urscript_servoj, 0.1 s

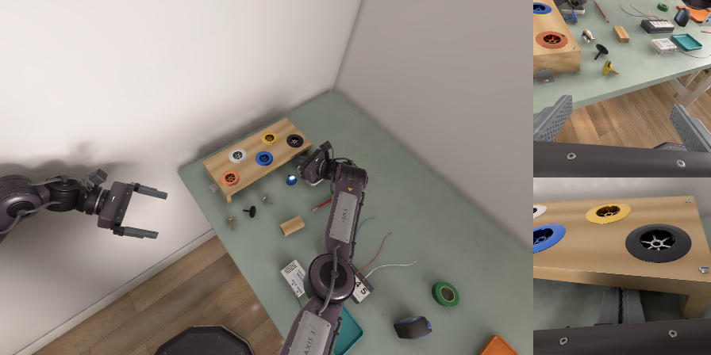R joints 84 34 -90 16 -43 59 -131, 765 -355 816, 58 70 -42, 75 -65 -4, 2. L joints 76 47 -60 95 -62 35 -112, 515 30 921, -6 -88 -47, -98 -4 18, 110. Torso joints 516. Camera 259 -226 1544, 51 -4 -86, -2 -100 4
servoj([1.4682, 0.5915, -1.5708, 0.2789, -0.7454, 1.0276, -2.2841]) # right
rq_move(251) # right
servoj([1.3281, 0.8227, -1.0457, 1.6662, -1.0885, 0.6094, -1.9483]) # left
rq_move(0) # left
set_torso([0.516])

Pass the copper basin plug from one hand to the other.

servoj([1.4725, 0.6192, -1.5443, 0.3207, -0.7883, 0.9922, -2.3456]) # right
rq_move(255) # right
